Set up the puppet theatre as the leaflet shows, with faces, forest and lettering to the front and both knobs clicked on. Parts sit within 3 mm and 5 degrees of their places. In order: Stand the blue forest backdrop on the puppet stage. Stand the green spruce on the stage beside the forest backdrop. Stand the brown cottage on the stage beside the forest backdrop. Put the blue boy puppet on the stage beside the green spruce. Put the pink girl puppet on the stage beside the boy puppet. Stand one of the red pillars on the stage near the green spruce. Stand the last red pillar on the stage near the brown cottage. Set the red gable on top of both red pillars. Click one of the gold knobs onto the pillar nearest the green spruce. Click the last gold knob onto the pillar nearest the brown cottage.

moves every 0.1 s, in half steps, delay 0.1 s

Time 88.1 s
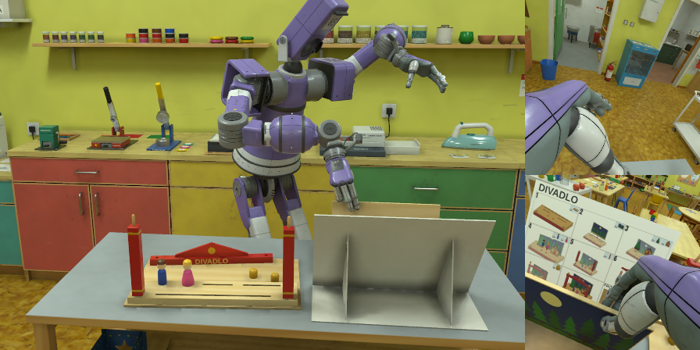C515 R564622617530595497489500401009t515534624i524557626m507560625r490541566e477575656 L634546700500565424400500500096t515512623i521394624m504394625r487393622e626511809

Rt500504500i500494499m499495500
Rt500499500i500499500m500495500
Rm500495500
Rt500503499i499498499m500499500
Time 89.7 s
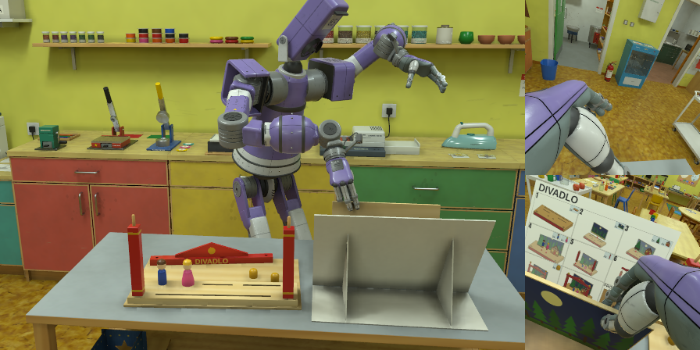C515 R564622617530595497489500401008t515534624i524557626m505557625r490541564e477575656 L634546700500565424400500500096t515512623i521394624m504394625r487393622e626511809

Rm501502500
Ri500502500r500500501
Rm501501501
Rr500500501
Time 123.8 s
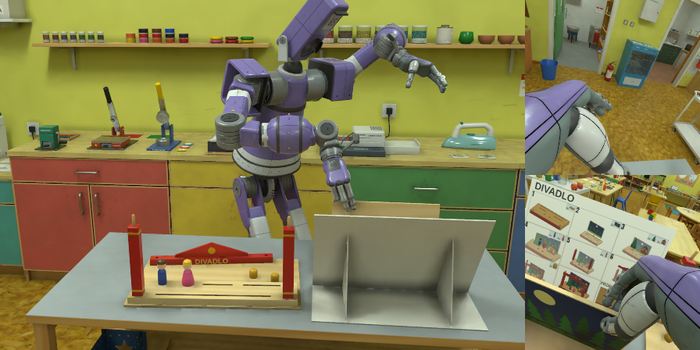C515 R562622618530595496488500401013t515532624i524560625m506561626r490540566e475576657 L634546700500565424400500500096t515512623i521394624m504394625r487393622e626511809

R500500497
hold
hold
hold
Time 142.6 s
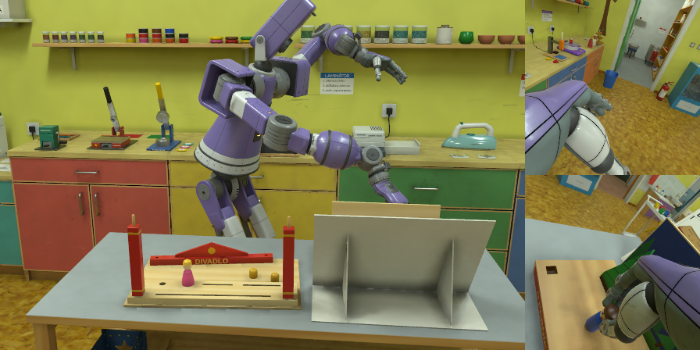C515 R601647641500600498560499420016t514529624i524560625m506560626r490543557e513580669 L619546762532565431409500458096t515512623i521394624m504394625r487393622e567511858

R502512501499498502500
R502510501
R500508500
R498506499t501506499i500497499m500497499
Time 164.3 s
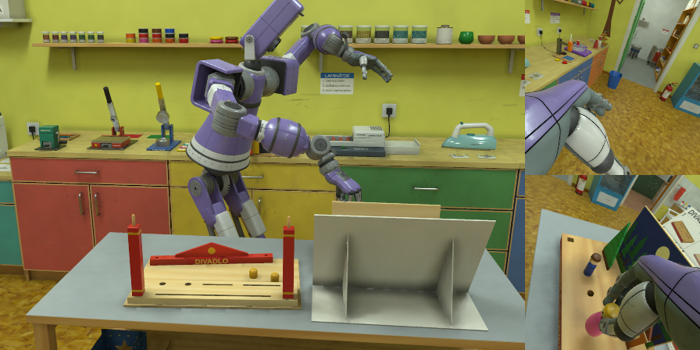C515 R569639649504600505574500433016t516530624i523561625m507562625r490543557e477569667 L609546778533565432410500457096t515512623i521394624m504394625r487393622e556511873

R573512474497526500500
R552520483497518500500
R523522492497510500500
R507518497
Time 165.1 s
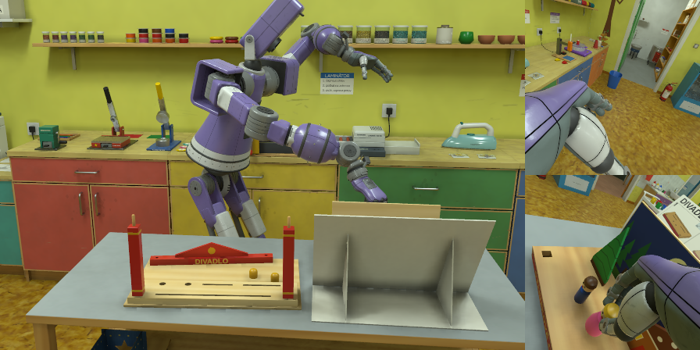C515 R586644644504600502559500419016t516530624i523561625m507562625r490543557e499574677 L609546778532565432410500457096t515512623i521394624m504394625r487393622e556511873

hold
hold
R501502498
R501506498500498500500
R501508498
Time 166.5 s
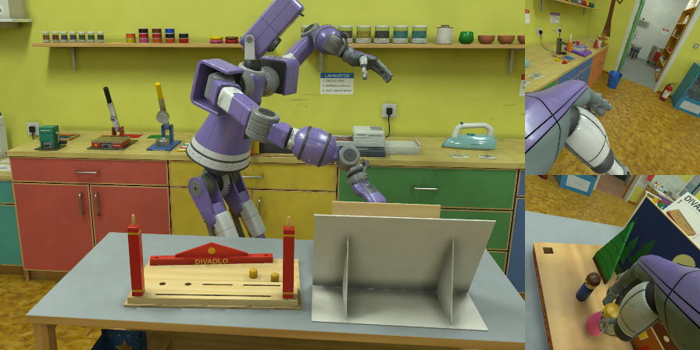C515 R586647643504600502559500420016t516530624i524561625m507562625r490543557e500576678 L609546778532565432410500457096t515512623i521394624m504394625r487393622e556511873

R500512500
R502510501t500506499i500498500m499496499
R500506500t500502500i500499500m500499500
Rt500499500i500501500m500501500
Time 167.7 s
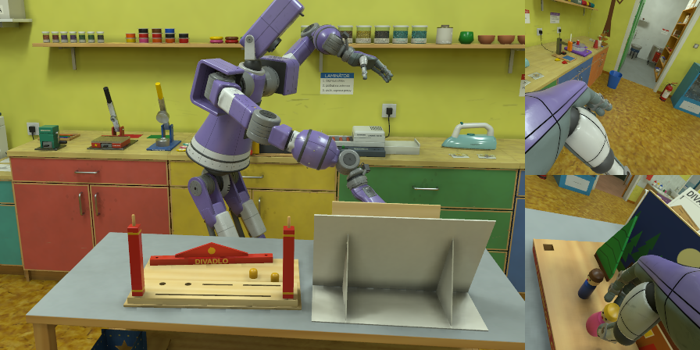C515 R586650643505600503559500419032t515523625i524569625m506570626r490541562e500577679 L609546778532565432410500457096t515512623i521394624m504394625r487393622e556511873

Rr500499503
R500498500r500500502
R500492500
R500484500i499501500
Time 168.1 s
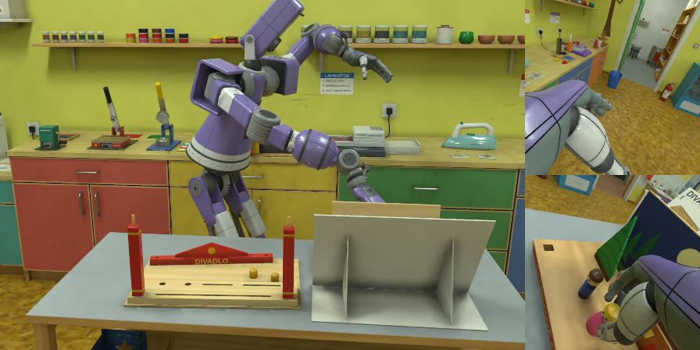C515 R586650643505600503559500419032t515523625i524570626m506570626r490540566e500577679 L609546778532565432410500457096t515512623i521394624m504394625r487393622e556511873

R500470500
R500456500t500499500i500502500m500502500
R497438493503502495500t500494500i500506500m500507500
R493424483507504490500i500506500m500506500
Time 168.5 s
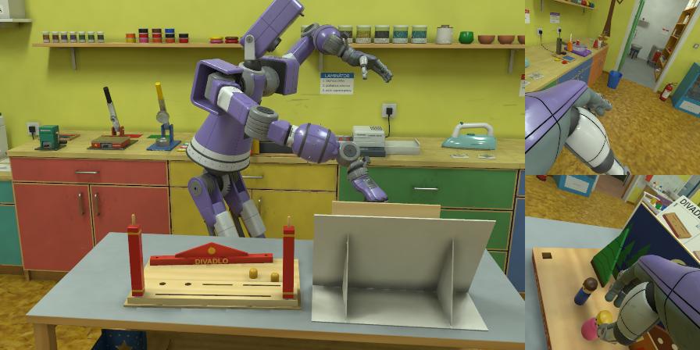C515 R586642643505600503558499419034t515523625i524571626m506571626r490540566e499574677 L609546778532565432410500457096t515512623i521394624m504394625r487393622e556511873

R490418473510504483500
R487418463515506476500
R483418458517508473500
R483418456518508471500
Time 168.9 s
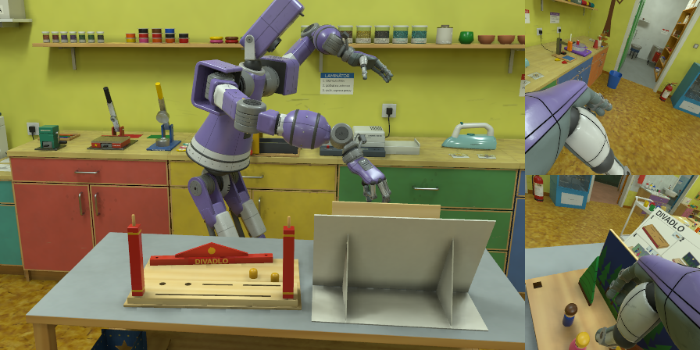C515 R584624637520597512555499416044t515517625i524577626m506577626r490540566e490567671 L609546778532565432410500457096t515512623i521394624m504394625r487393622e556511873

R483422458517508473500
R485426460516508474500
R489446470514506480500
R494464481509504487500
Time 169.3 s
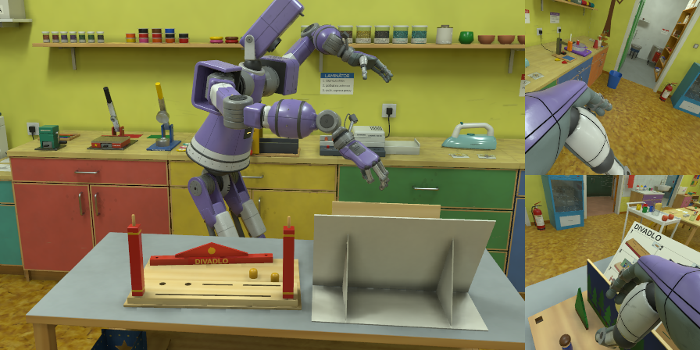C515 R582608629538590521550499413044t515517625i524577626m506577626r490540566e481564668 L609546778532565432410500457096t515512623i521394624m504394625r487393622e556511873

R497482490505502493500
hold
hold
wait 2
B501500499
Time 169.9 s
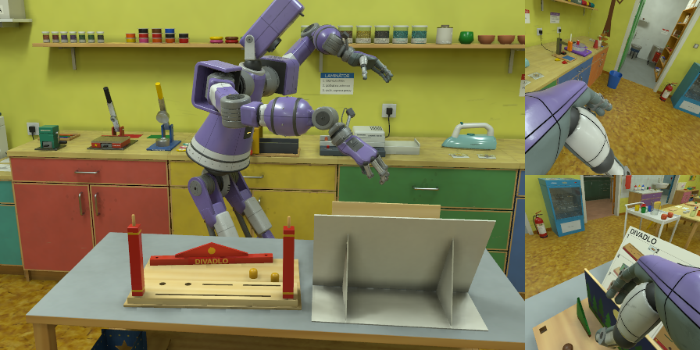C515 R581603627544587524548500412044t515517625i524577626m506577626r490540566e479563667 L609546778532565432410500457096t515512623i521394624m504394625r487393622e556511873

B504500492
B511501480
B519501465
B527501452
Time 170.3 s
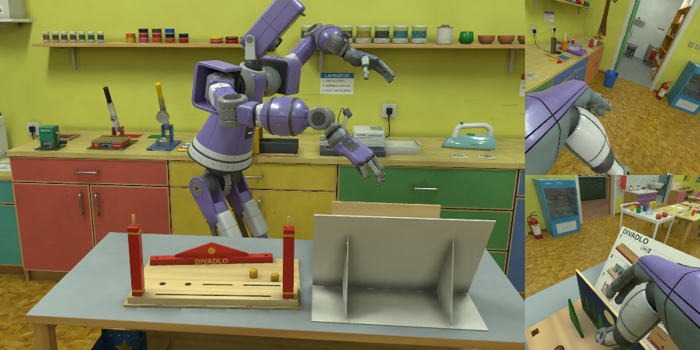C515 R577603621545587522544500410044t515517625i524577626m506577626r490540566e478563666 L611546771530565430408500461096t515512623i521394624m504394625r487393622e560511870

B533501442
B537501435
B539500430
B539500429
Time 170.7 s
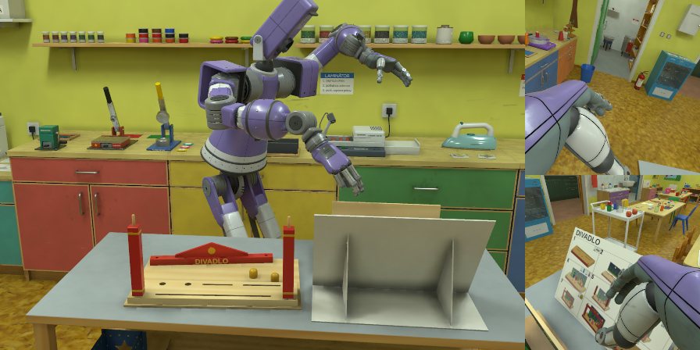C515 R557603597548587513527500404044t515517625i524577626m506577626r490540566e468563660 L618546738516565426402500479096t515512623i521394624m504394625r487393622e584511846

B538500431
B536501436
B532501443
B525501455
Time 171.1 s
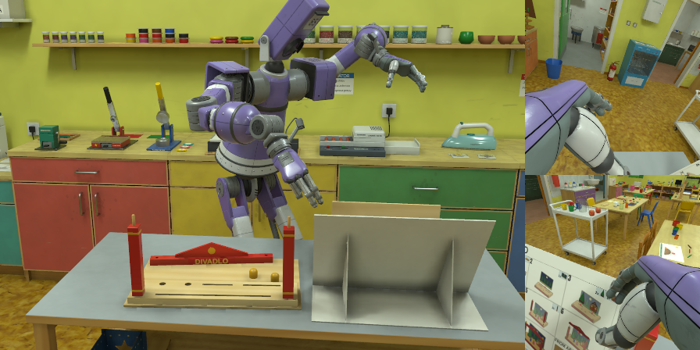C515 R529604575550587503507500400044t515517625i523577626m506577626r490540566e455563655 L618546700501566424400500499096t515512623i521394624m504394625r487393622e608511813

B518500467
B510500481
hold
hold
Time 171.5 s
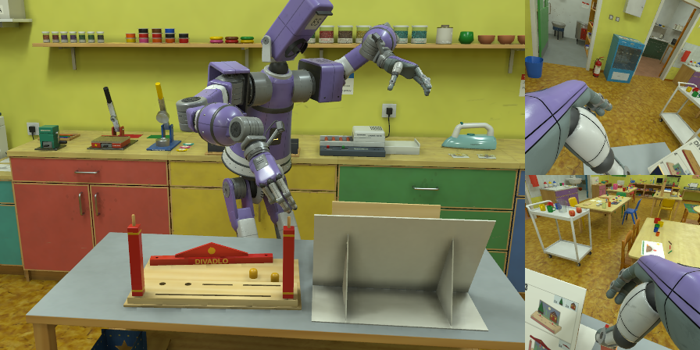C515 R516604567550587499498500400044t515517625i523577626m506577626r490540566e448563654 L616547684494566425400500508096t515512623i521394624m504394625r487393622e617511794

hold
hold
hold
hold
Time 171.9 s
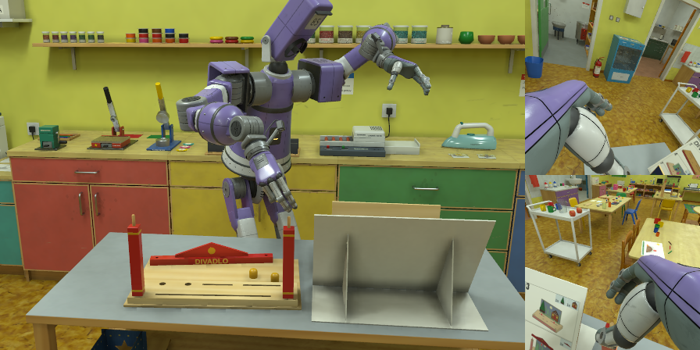C515 R516604568550587499498500400044t515517625i523577626m506577626r490540566e448563654 L616546685494565425400500508096t515512623i521394624m504394625r487393622e617511794

hold
R497508500500500497500
R496518499500502493500
R494522498500504493500
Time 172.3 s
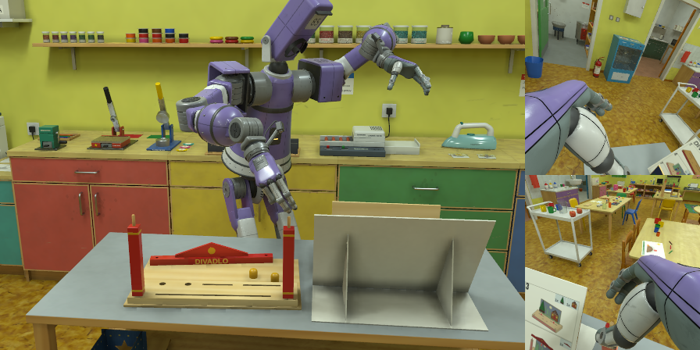C515 R516605568551586499498500400044t515517625i523577626m506577626r490540566e447563654 L616546685494565424400500508096t515512623i521394624m504394625r487393622e617511794

R494520498500502493500
hold
R497504500
hold
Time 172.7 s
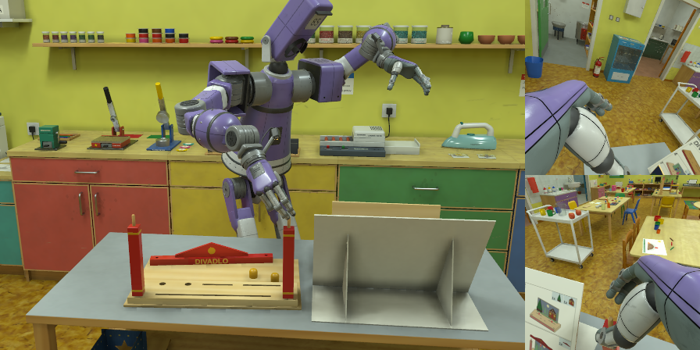C515 R515608568555584499497500400044t515517625i523577626m506577626r490540566e446566655 L616546685494565425400500508096t515512623i521394624m504394625r487393622e617511794

hold
R501508498
R501518498500502500500
R500532500
R500544500
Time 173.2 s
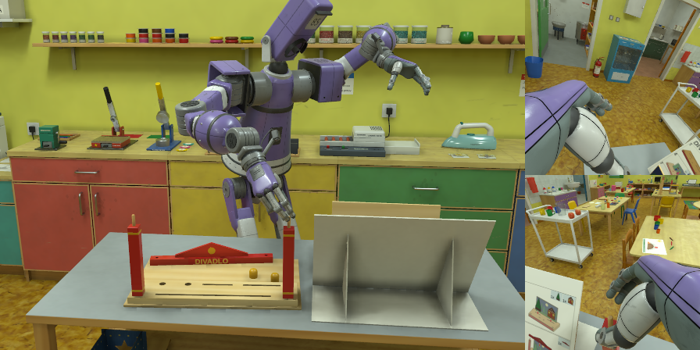C515 R515609568555584498497500400044t515517625i523577626m506577626r490540566e447566655 L616546685494565424400500508096t515512623i521394624m504394625r487393622e617511794

R500554500
R502556501
R502560501
R498560499
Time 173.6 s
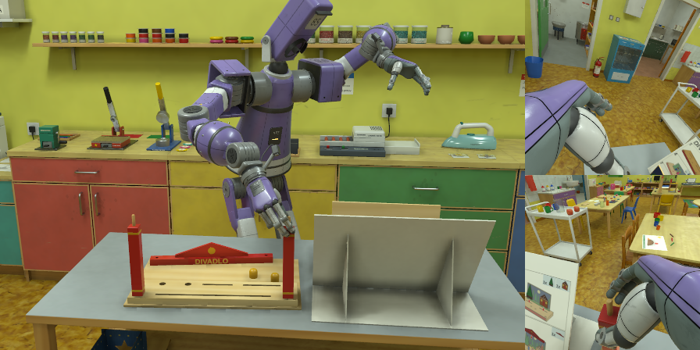C515 R516621568555584498496500400044t515517625i523577626m506577626r490540566e448571655 L616546685494565425400500508096t515512623i521394624m504394625r487393622e617511794

R500560500
R500556500
R500550500
R500540500
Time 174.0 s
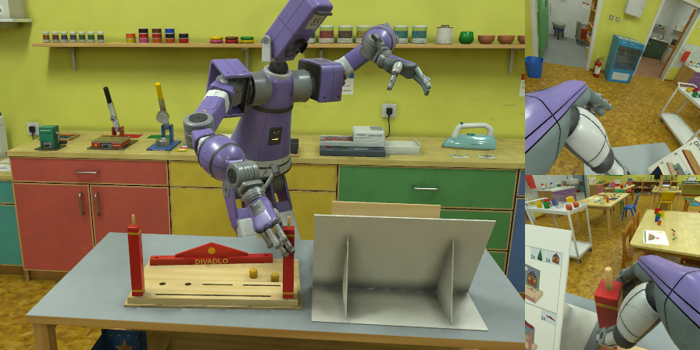C515 R515634568555584498496501400044t515517625i523577626m506577626r490540566e452577656 L616546685494565425400500508096t515512623i521394624m504394625r487393622e617511794

R500528500
R498516499
hold
hold
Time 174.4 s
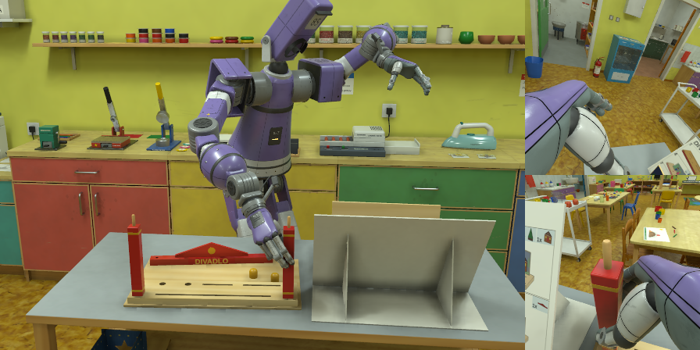C515 R515640568555584498496500400044t515517625i523577626m506577626r490540566e455580656 L616546685494565425400500508096t515512623i521394624m504394625r487393622e617511794

hold
R502500501t500508500i500495500m500494500
hold
R500500500i500495500m500494500
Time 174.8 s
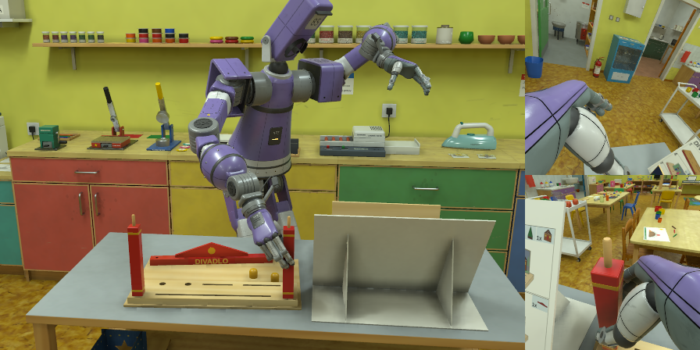C515 R515641568555584498496500400043t515518625i523576626m506576626r490540566e455580656 L616546685494565425400500508096t515512623i521394624m504394625r487393622e617511794

Rt500506500i500494500m500494500
Rt500505500i500495500m500494500
Rt500505500i500494500m500494500
Rt500500499i500494500m500499500
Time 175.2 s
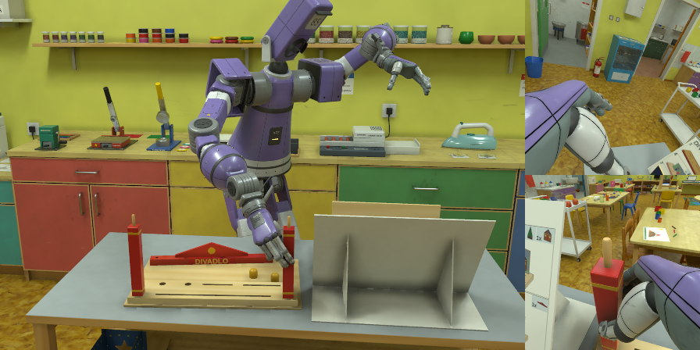C515 R515641568555584498496500400026t515527625i524568626m506567626r490540566e455580656 L616546685494565425400500508096t515512623i521394624m504394625r487393622e617511794

Rt500506498i500497499m500497498
Rt501517495i499494498m499492497r500500498
Rt503528491i498490496m499487495r500500497
R500496500t503530489i498487496m499486494
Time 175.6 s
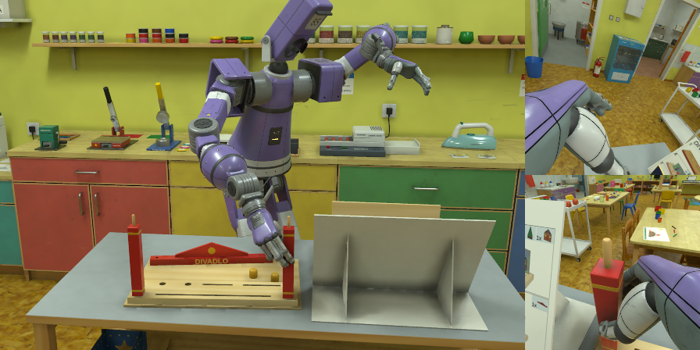C515 R515641568555584498496500400024t515527624i524566625m506566625r490540566e455580656 L616546685494565425400500508096t515512623i521394624m504394625r487393622e617511794

R500488500r500500497
R499474502m500486494r500500497
R500460507500502500500
R499448522r500500497
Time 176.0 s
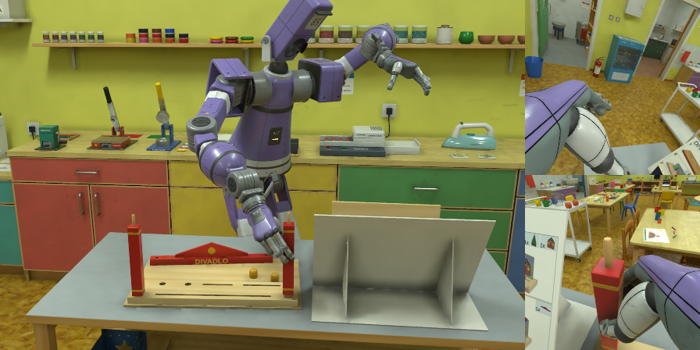C515 R515637568555584498496500400022t515529624i523566625m506566625r490541561e454579656 L616546685494565425400500508096t515512623i521394624m504394625r487393622e617511794

R499442543500502500500
R498440565500502500500
R498442582500504500500r500501497
R499446595501504498500
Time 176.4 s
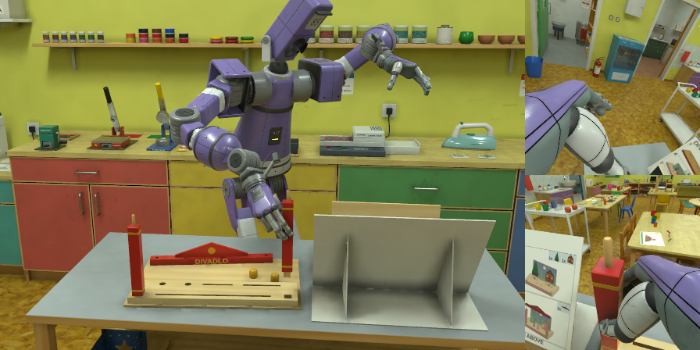C515 R515626576554584496494500400022t515529624i523566625m507566625r490541559e441573658 L616546685494565425400500508096t515512623i521394624m504394625r487393622e617511794

R499450595501504498500
R500450593502504501500t503527490r500501499
R500452589502504501500
R500460576
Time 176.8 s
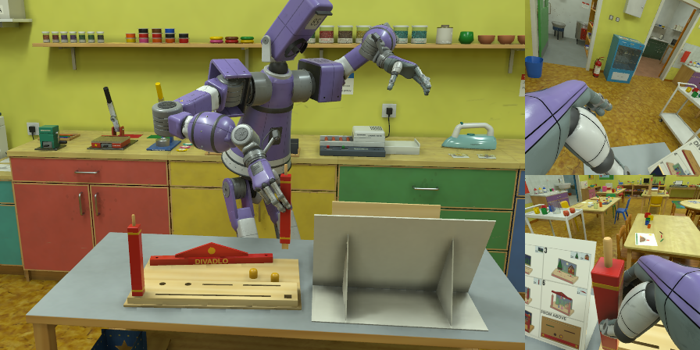C515 R515615597554584494490499401022t515529624i523566625m507566625r490542556e427568664 L616546685494565424400500508096t515512623i521394624m504394625r487393622e617511794

R499472553
R500482532503500500500
R501494513
R500500503500500500500
